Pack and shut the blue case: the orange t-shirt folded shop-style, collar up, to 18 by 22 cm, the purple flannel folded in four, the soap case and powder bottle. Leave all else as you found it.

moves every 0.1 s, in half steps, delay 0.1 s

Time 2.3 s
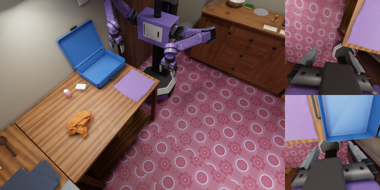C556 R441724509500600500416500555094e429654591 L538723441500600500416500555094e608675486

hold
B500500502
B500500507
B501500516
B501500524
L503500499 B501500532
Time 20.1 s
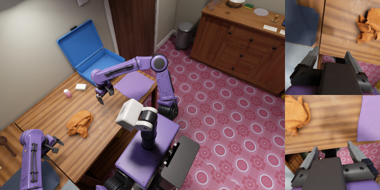C556 R433723390500600500556500583094e516654400 L369730308500600500556500583083e406672231

L547554608502498501497e481492584
L547554608e482494589
L547554608502500501497e485498592
L547554608e488502595
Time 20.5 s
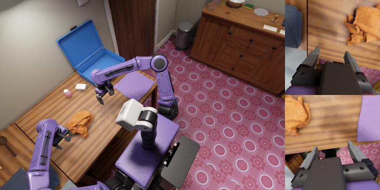C556 R433723390500600500556500583094e516654400 L377738325500600499555501583077e403670244

L546552605e492506597
L540546590
L532536573503498499500
L522524546
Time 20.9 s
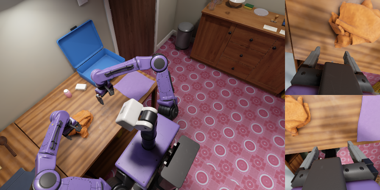C556 R433723390500600500556500583094e516654400 L384746340500600499555501583077e401671259

hold
L505504510
hold
hold
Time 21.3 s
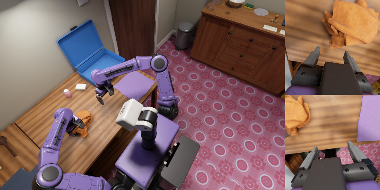C556 R433723390500600500556500583094e516654400 L386748344500600500555500584077e401671265

hold
L507512498500498500496
L515528499499496502491
L526550498499492502500
L530568500499488502500e493514514
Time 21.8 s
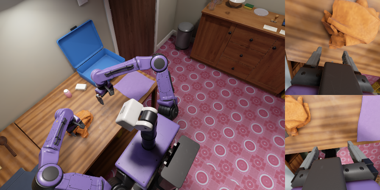C556 R433723390500600500556500583094e516654400 L386750344500600500554500584068e401671265

L525584500500488500500e488524517
L515590499500490500500e485530520
L507582498e485528518
L503564499500496500497e488524515
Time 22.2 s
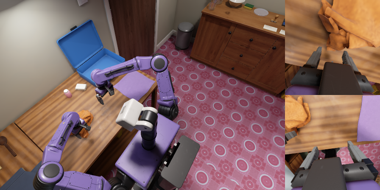C556 R434723390500600500556500583094e516654400 L390761344500600500549500587068e400674268

L503542499
hold
hold
hold
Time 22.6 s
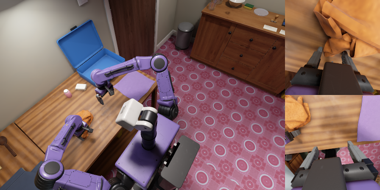C556 R433723390500600500556500583094e516654400 L391770344500600500547501588065e398677270

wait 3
L500502500
L500506500
L500512500
L500514500
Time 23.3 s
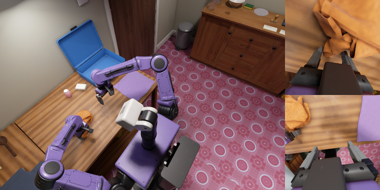C556 R433723390500600500556500583094e516654400 L391770344500600500547500588065e398678270

L500516500
L500514500
L500500500
hold
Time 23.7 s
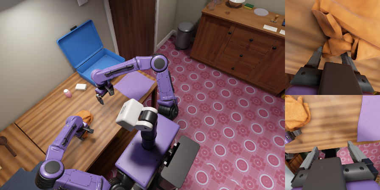C556 R434723390500600500556500583094e516654400 L391772344500600500547500588065e398678270

hold
hold
hold
hold
L500500500500500500487
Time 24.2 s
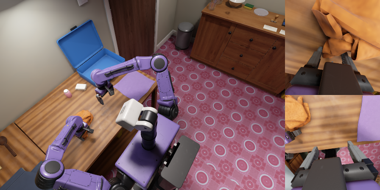C556 R434723390500600500556500583094e516654400 L391772344500600500547500588065e398678270

hold
hold
hold
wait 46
L500500500500500500490
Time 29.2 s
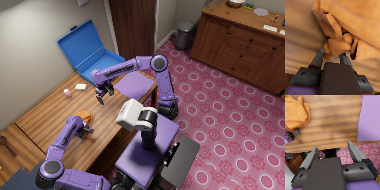C556 R433723390500600500556500583094e516654400 L391772344500600500547500588052e398678270

L500500500500500500490
L500500500500500500493
hold
hold
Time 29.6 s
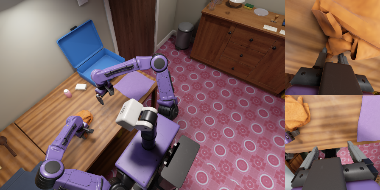C556 R433723390500600500556500583094e516654400 L391772344500600500547500588035e398678270

hold
L500500500500500500490
L500500500500500500490
L500500500500500500497
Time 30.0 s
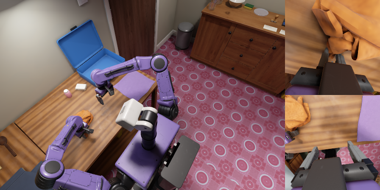C556 R433723390500600500556500583094e516654400 L391772344500600500547500588025e398678270

hold
hold
hold
L500500500500500500490
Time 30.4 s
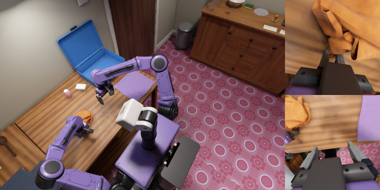C556 R433723390500600500556500583094e516654400 L391772344500600500547500588022e398678270

L500500500500500500490
L500500500500500500496
hold
L500500500500500500495
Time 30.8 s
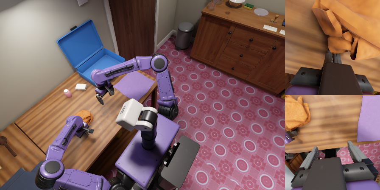C556 R433723390500600500556500583094e516654400 L391772344500600500547500588008e398678270

hold
hold
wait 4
R503496503501496504500 L497482503503500503500
R508490507500490511500 L495462507505500504500
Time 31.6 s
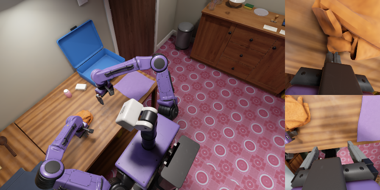C556 R433723390500600500556500583094e516654400 L391772344500600500547500588005e398678270

R516482514499482521500 L491430514510500508500
R523474519499476527500 L492408518512500508500e516466472
R526470522498472531500 L488392521513500511500e519462469
R524470521499470534500e586546556 L488386523515500512500e520462467
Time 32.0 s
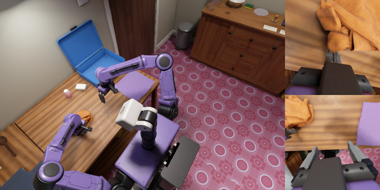C556 R436721392490599499548506588094e522656404 L389762346496600505547498588005e400674268

R522470521499468534500e582564563 L488382523515500512500e523462470
R523470519499468534500e576578567 L488382521515500512500e523462470
R523470519499470534500e572586561 L491382520515500512500
R523470519499470534500e569584552 L492382518515500512500
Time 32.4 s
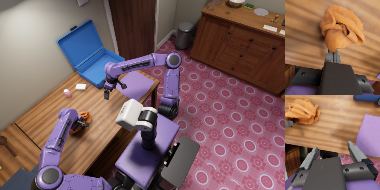C556 R439716395472596495530513594094e536664413 L388743350490599513548493588005e403668263

R522470516499470534500e565580540 L492382516517500512500
R521472514499470534500e560582534 L495380515517500512500
R519472511499468534500e553584529 L495380513517500512500
R518474510499470534500e549582524 L497378514517500512500
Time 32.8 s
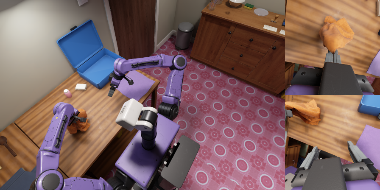C556 R443711398456589489511518598094e546677420 L386725352483596522548489587005e407663258

R518474508500472532500 L498380512517500512500
R516474508499476527500 L498378512518500515500
R517476506500478525500 L500378511520500515500
R517476506498478523500 L501378509522500516500e527478478
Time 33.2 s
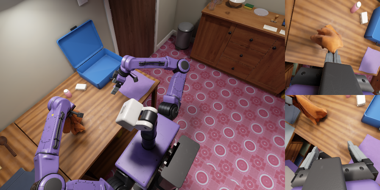C556 R446707399444581481493518598094e554689423 L386706354477592531549484586005e411659255

R517476506498478523500 L501378509522502516500e522482478
R517476506498478523500 L501378509522500516500e522484480
R515476505498478523500 L501378509522500516500e524482485
R516478503500478523500 L504378508522500516500e525482488
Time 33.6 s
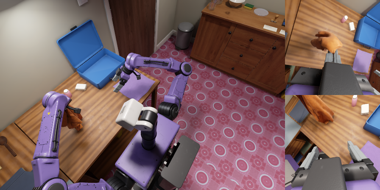C556 R448703400437573474480517596094e559696423 L386687356470586541551478583005e415655252

R516478503500478523500 L504378508521500518500e525484490
R516478503498478523500 L504376506523500519500
R516478503498480523500 L502376505523500519500
R514478503498480523500 L505376504524500517500
